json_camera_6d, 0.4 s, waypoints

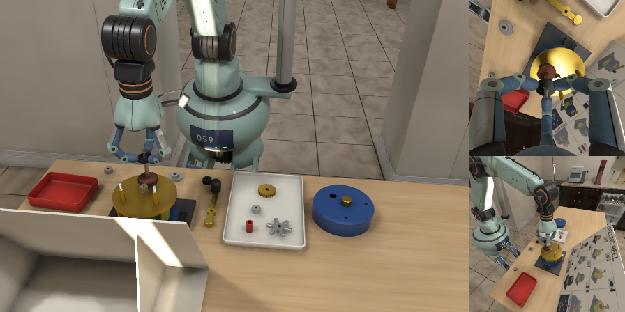R -182 6 880, -1 82 57, -10 57 -82, 27, tips 0 -24 132, 18 10 133, -18 10 133. Base. Camera 661, 0 -82 -57
{"arm": {"position": [-0.182, 0.006, 0.880], "rotation": [0.995, 0.069, -0.075, -0.102, 0.565, -0.819], "gripper": 0.027, "thumb": [0.000, -0.024, 0.132], "index": [0.018, 0.010, 0.133], "middle": [-0.018, 0.010, 0.133]}, "base": [0.000, 0.000, 0.000]}

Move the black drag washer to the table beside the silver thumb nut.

{"arm": {"position": [-0.185, -0.041, 0.857], "rotation": [0.994, 0.075, -0.077, -0.106, 0.566, -0.817], "gripper": 0.012, "thumb": [0.000, -0.020, 0.131], "index": [0.011, 0.006, 0.128], "middle": [-0.010, 0.006, 0.128]}, "base": [-0.001, 0.000, 0.000]}
